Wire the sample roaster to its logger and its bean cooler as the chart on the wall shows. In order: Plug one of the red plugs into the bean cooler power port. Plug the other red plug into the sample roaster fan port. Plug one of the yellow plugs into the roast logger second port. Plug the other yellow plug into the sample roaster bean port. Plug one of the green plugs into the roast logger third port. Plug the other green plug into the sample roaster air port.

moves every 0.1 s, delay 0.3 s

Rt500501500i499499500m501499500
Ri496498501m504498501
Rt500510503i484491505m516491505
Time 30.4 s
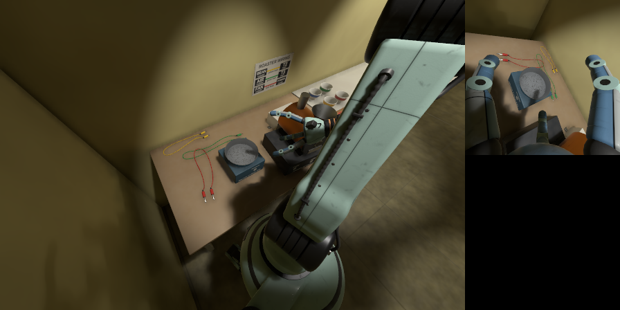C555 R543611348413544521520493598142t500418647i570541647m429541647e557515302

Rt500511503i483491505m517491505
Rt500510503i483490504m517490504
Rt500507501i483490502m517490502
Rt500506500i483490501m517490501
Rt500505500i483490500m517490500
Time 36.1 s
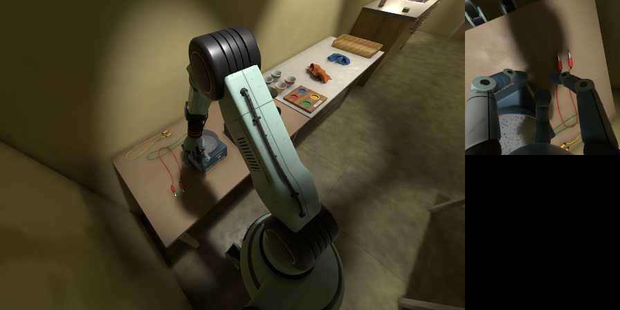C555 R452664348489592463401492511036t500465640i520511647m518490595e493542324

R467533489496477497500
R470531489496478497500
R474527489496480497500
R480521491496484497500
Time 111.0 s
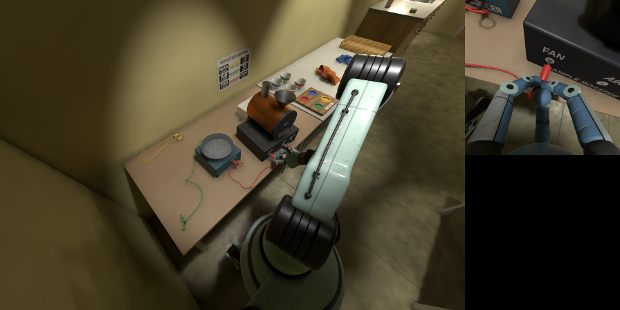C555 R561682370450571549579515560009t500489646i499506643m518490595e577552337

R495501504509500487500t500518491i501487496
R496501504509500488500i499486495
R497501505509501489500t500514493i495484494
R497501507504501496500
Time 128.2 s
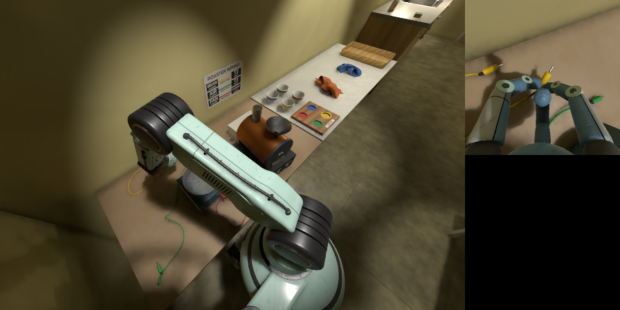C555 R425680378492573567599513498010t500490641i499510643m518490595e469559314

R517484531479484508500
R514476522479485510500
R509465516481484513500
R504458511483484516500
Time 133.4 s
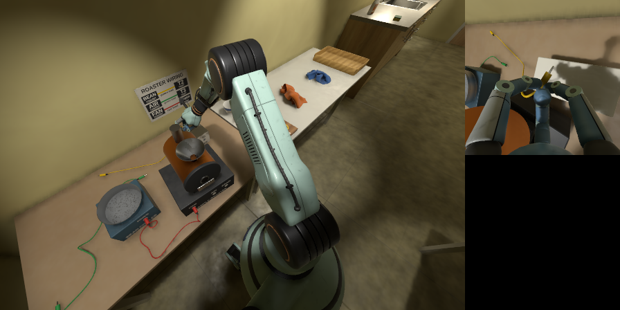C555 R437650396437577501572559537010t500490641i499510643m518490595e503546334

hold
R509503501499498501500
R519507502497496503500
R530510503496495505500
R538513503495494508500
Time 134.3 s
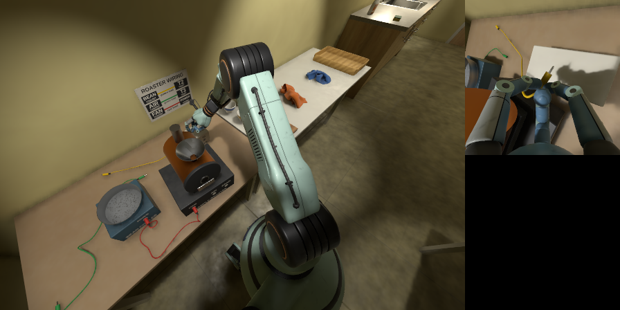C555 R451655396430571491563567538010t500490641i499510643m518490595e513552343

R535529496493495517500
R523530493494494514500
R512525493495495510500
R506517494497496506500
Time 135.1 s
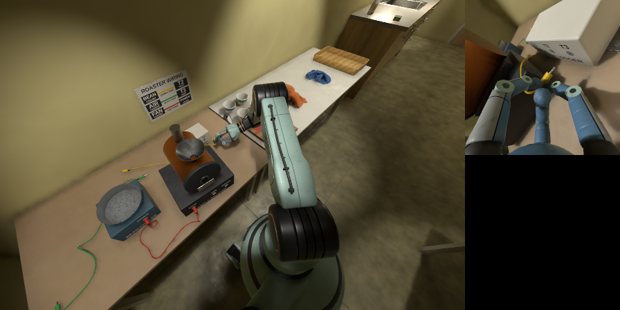C555 R478674393412536469526591531010t500490641i499509643m518490595e531584358

R491505501500497499500
R481510503499493499500
R476512504499489500500
R475512503499488500500
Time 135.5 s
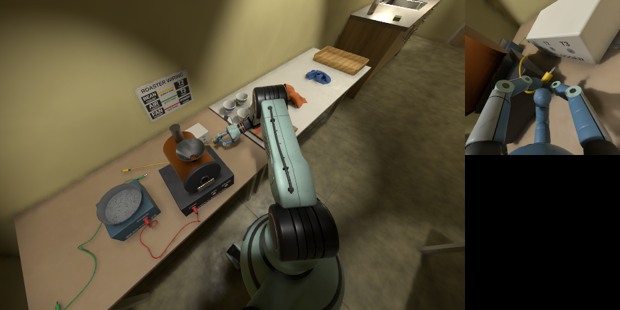C555 R477674393412536468526591532010t500490641i499509643m518490595e530585359

R478511499499492499500
R481509496
R483506493500499500500
R485504492
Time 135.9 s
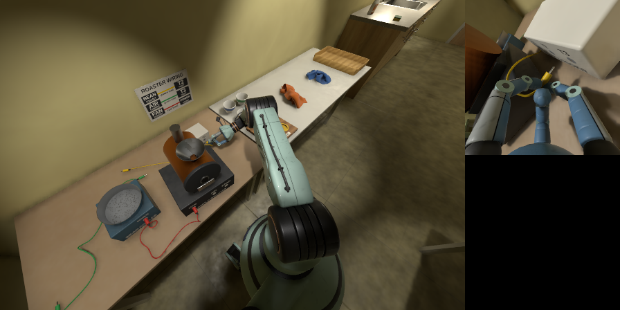C555 R467679394419536454522592534010t500490640i499509643m518490595e523599359

R487504493
R489503494
R490502494t500503498i508495503
R490502494i513498506
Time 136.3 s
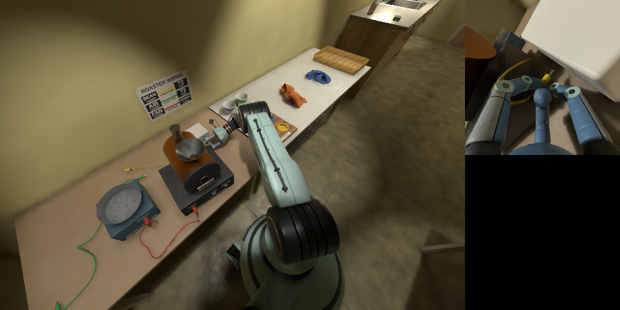C555 R460682391420536452521592534011t500490641i493508640m518490595e519599358

Ri514499508
Rt500504497i514499507
Rt500502498i505494501
Rt500500499i499494498
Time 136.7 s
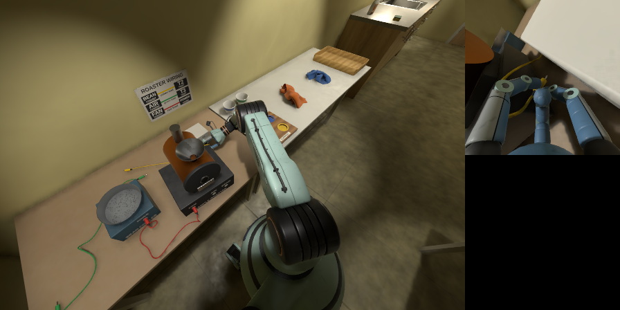C555 R457682388420536452521592534008t500491640i497506641m518490595e517598358

Rt500500501i496495497
Rt500500501
Ri496497497
R500501500m500499500
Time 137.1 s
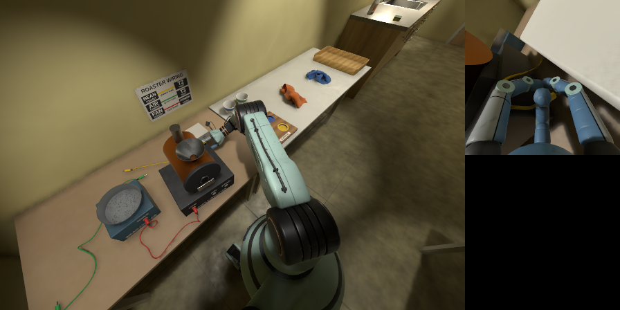C555 R457683388420536452521592534007t500492638i505503644m518490595e517598358

R501504500501498498500
R502507501502497496500
R504509501503496494500
R506509501504496493500m500501500
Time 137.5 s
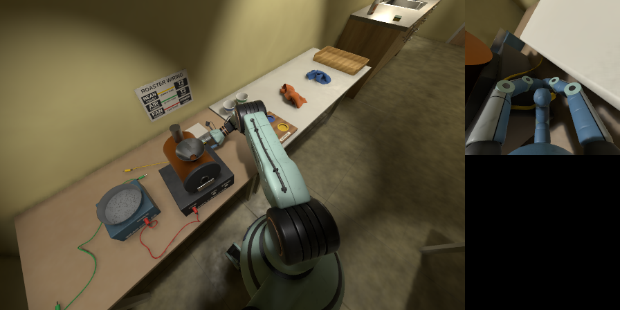C555 R457683388420537452521591534006t500492639i504503644m518489595e517599358

R507508501504496493500
R508507501503496493500
R509505502503497494500
R509504503503498495500
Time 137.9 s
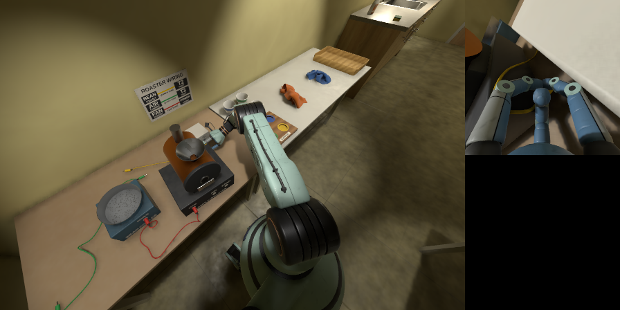C555 R459687389427546450527587540006t500492639i504503644m518489595e516599358

R510503504503499496500
R511502505503499497500
R514501504503500498500
R516501504503502499500
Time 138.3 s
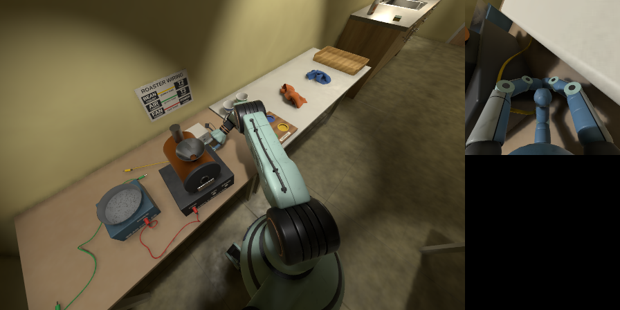C555 R463689390433554449533583545007t500491640i505501644m518490595e517598358

R516500505503503500500
R515500506503503501500
R514500507503503501500
R512500507503503500500
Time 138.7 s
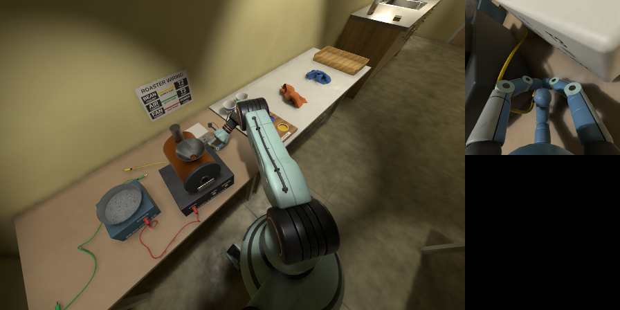C555 R469690392434558453536580548006t500492639i504503644m518490595e520595358

R508500505
R502500502500501500500
hold
hold
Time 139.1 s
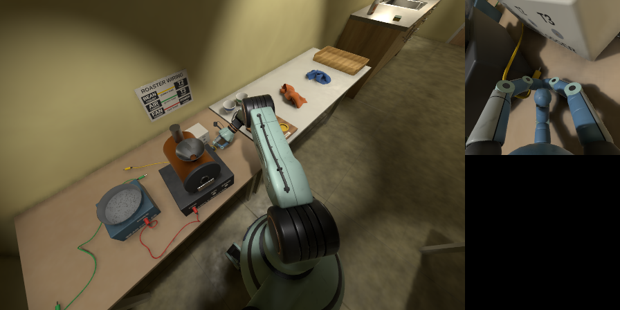C555 R475690395431559458537578550006t500492639i504503644m518490595e524593359

hold
R501499500
R503494503496500500500
R505489505492500500500
R507485505490501501500
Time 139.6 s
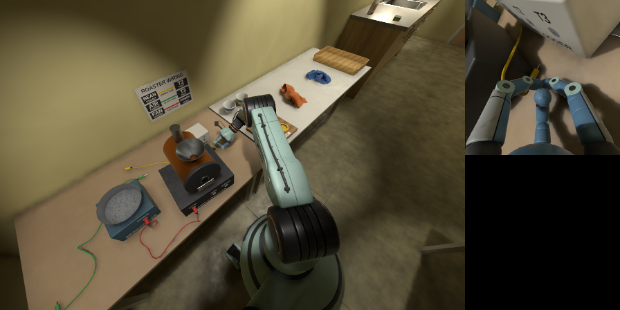C555 R475690395431559459538578549006t500492639i504503644m518490595e524593359

R507482502488501502500
R504482496488501505500
R500485490490501508500
R499488488493501508500
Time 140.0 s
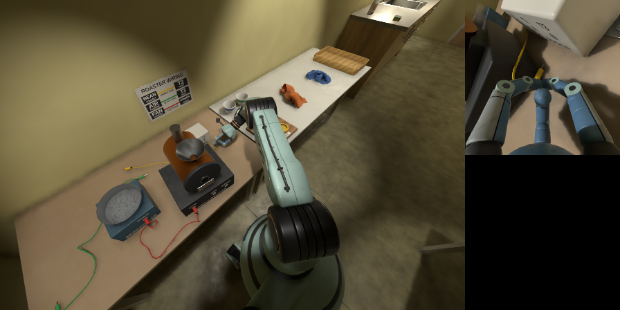C555 R478683397430552451537585537006t500492639i504503644m518490595e526597359

R499490491495501506500
R499494495497500504500
hold
hold
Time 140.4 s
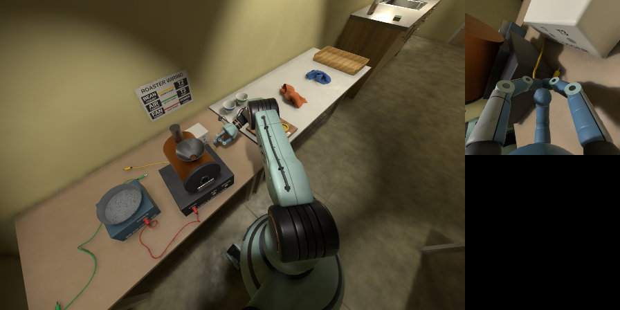C555 R477677392424539447528592526006t500492639i504503644m518490595e528596360

hold
Rt500493501
hold
Rt500493501
Rt500493500
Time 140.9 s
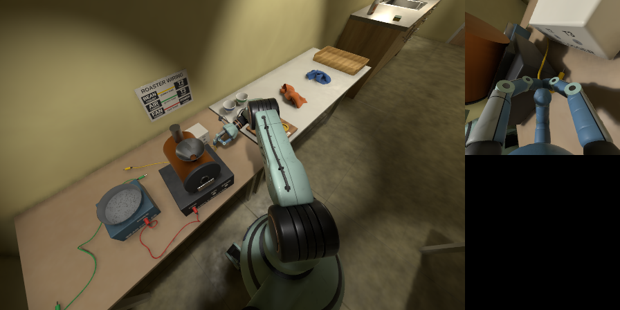C555 R477677392424537447527593526006t500492639i504503644m518490595e528597360

Rt500493500
Rt500493500
Rt500494499
Rt500497499
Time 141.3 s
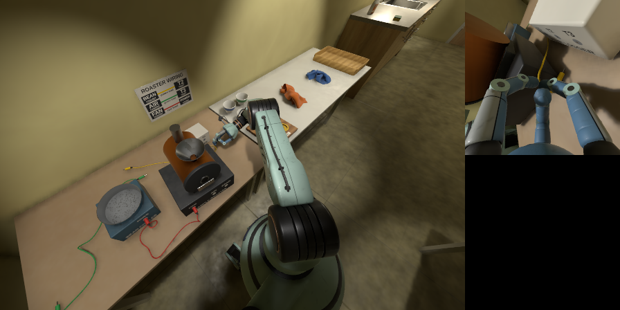C555 R477677392424537447527593526010t500482640i501500641m518490595e528597360

Rt500499499
Rt500500499
hold
hold
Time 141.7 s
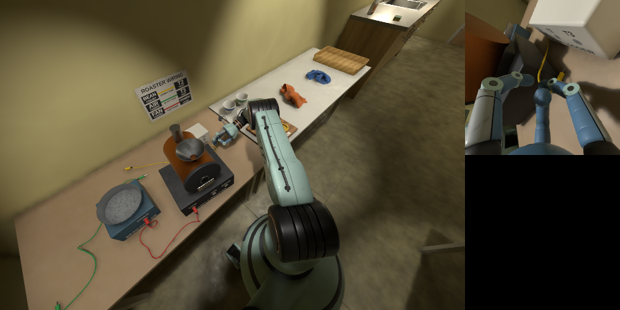C555 R477677392424537447527593526014t500476639i501500641m518490595e528597360

R497503496
R493505493
R491506492
R492506493
R495503495
hold
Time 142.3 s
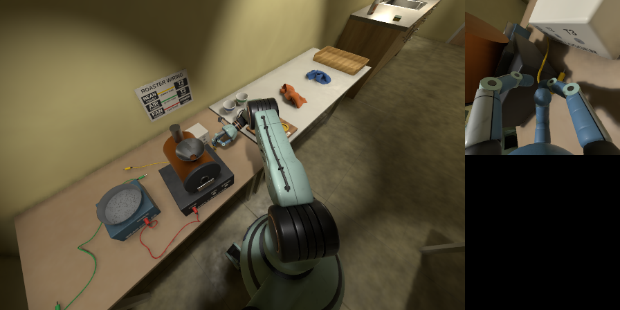C555 R475678390424537447527593526014t500476639i501500641m518490595e526597359

hold
hold
Rt500511499
Rt500507503
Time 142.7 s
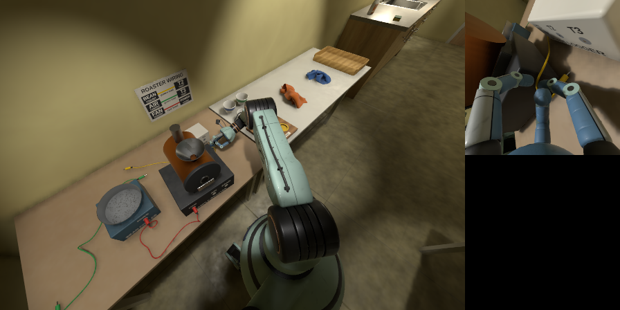C555 R473679388424537446527593526014t500476639i501500641m518490595e525596359

Rt500507503
Rt500508501
Rt500510499
Rt500511498
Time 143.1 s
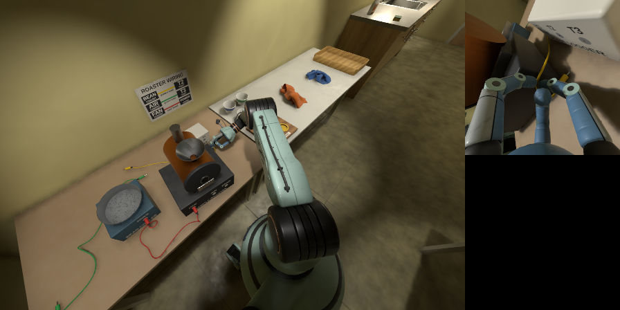C555 R473679388424537447527593526010t500483640i501501642m518490595e525596359

hold
Rt500506498
hold
hold
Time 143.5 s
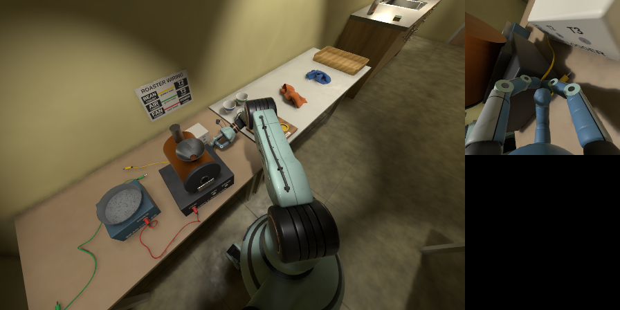C555 R473679388424537447527593526007t500490642i501504642m518490595e525596359

hold
hold
hold
hold
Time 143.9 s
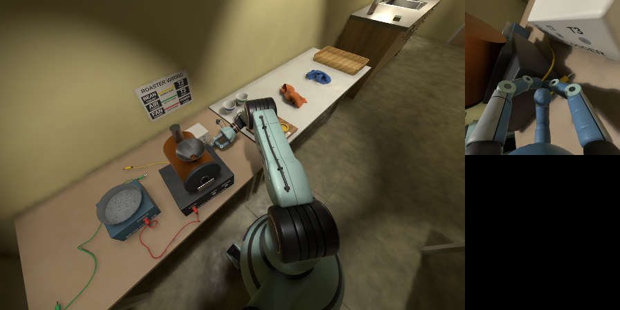C555 R473679388424537447527593526007t500491642i501504642m518490595e525596359

hold
hold
hold
R505498505
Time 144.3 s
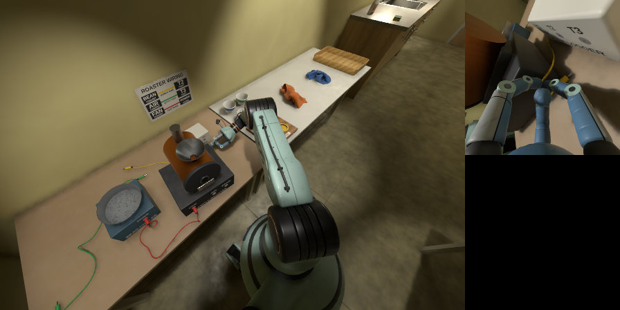C555 R473679388424537447527593526007t500491642i501504642m518490595e525596359

R511495510
R515496512502500498500
R516498512504500496500
R517498513506500493500
